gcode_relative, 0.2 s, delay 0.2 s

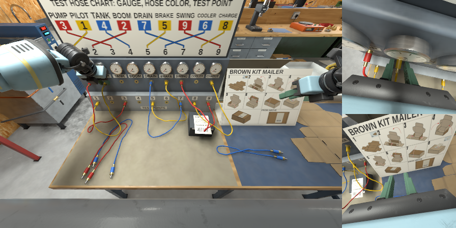R 504 -439 262, 57 0 -82, 0 -100 0, 27. L 693 344 199, 55 2 -84, 1 -100 -1, 27. Base. Head 0 47. Camera 142 0 551, 68 0 -73, 0 -100 0

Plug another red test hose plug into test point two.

T2 G91 G1 X-39.5 Y-1.1 Z15.4 A0.0 B-0.1 C0.8 S26.5
